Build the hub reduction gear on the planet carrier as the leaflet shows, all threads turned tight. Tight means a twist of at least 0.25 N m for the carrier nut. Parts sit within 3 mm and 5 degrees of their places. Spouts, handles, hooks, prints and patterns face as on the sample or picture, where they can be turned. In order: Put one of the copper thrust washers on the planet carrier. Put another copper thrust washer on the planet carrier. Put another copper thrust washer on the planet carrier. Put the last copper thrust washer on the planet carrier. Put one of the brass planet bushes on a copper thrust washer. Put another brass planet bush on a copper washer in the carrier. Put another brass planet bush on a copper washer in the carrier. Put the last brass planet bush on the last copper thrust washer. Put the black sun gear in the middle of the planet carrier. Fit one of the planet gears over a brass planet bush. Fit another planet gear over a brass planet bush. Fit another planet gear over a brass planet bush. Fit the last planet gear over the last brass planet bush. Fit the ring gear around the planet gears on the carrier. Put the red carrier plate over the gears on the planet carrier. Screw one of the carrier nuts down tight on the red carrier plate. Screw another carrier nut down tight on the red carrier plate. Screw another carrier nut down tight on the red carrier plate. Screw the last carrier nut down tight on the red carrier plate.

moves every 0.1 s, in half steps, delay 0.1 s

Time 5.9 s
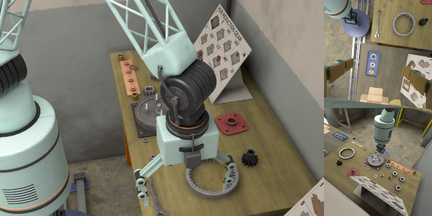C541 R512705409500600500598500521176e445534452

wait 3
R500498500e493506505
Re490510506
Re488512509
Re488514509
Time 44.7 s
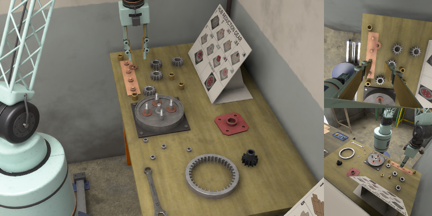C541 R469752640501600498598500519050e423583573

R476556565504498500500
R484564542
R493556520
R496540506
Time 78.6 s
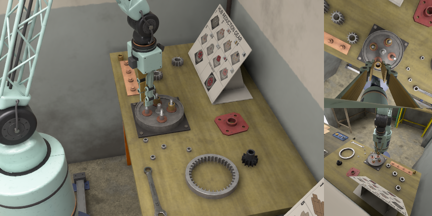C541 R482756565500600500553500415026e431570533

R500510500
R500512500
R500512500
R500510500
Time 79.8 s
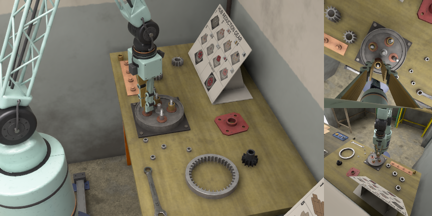C541 R482763565500600500553500415026e437573537

R500510500
R500510500
R500508500
hold
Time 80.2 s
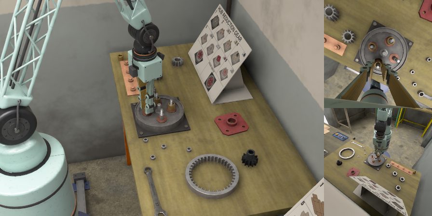C541 R482765565500600500553500415026e439575538

hold
R500502500500500500510
hold
hold
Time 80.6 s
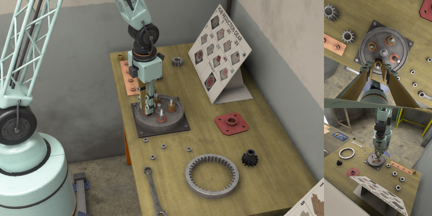C541 R482766565500600500553500415031e439575538

hold
hold
hold
R500476500
R499452503
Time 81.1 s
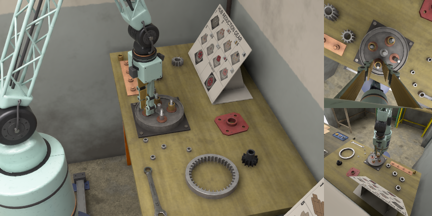C541 R482766565500600500553500415036e439575538

R493432516
R489432534
R479454564500504500500
R472482590500506500500
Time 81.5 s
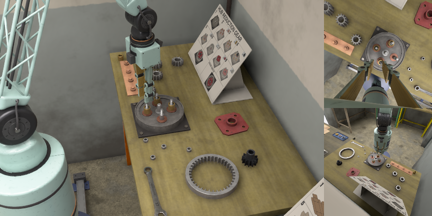C541 R480751570501600500552500415036e428569533

R467500603499508503500
R464500602501512502500
R467502603503514501500
R466502601505518502500
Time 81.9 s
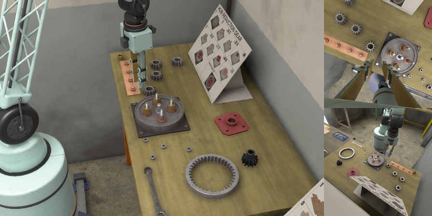C541 R473750592501600498545498411036e423570543

R466502601505522502500
R466502601505524502500
R465502604505526502500
R467504603505528502500
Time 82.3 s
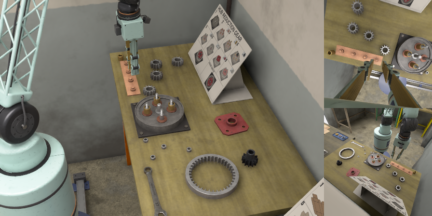C541 R466750614501600498530498404036e420573555

R464502602505530502500
R464502602505530502500
R467502603503528503500
R467504603503524501500
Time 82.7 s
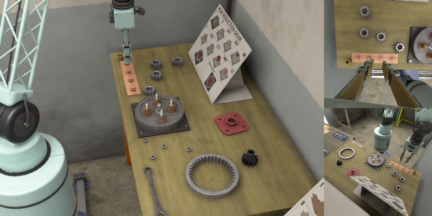C541 R459750636501600498507498400036e418578567

R466506601504520500500
R465510599504518500500
R468522600505516502500
R468536596505512502500
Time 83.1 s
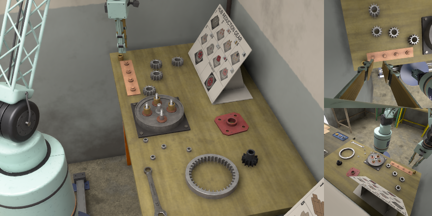C541 R451751658501600498492498400036e415584580

R476550576504508500500
R480560555504506500500
R489558532
R494544513
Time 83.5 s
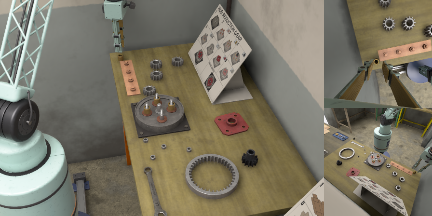C541 R447762673500600498486498401036e414594595

R498522501
hold
hold
hold
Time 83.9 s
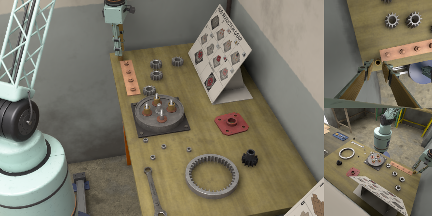C541 R446766673500600500486500401036e415597598

R500516500
R500528500
R500534500
R499528498
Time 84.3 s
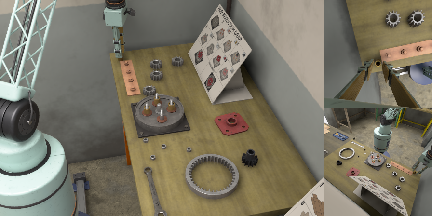C541 R446770674500600500486500401036e416598599

R500522500
R500514500
hold
hold
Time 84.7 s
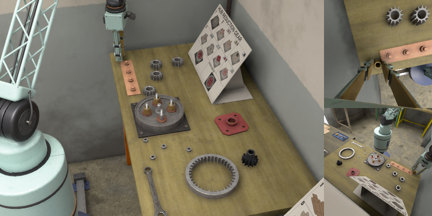C541 R446775673500600500486500401036e417601602

hold
R500500500500500500487
hold
hold
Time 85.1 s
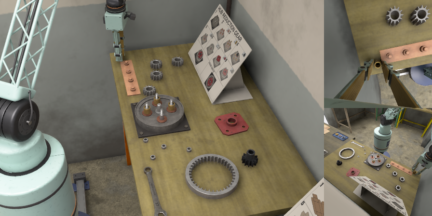C541 R446775673500600500486500401033e417601602

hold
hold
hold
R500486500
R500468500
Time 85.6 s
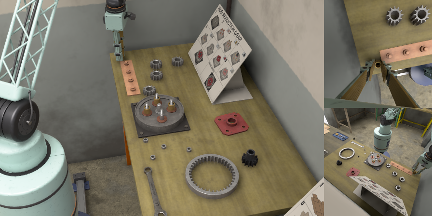C541 R446774673500600500486500401026e417601602

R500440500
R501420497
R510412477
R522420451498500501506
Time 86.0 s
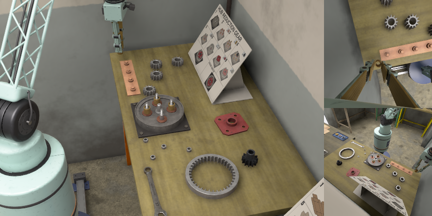C541 R446760673500600501486501401027e415594595

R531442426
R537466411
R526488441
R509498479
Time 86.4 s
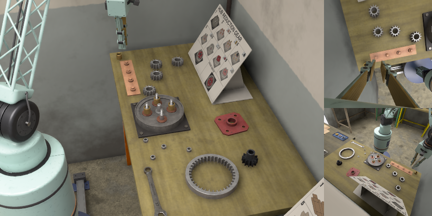C541 R453749657500600502486501401023e415584580

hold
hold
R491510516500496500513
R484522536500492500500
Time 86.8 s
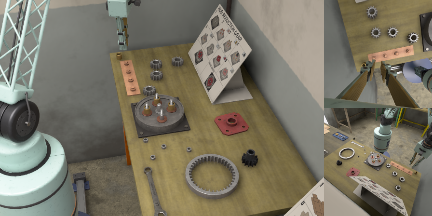C541 R454749656500600500486500401023e415583579

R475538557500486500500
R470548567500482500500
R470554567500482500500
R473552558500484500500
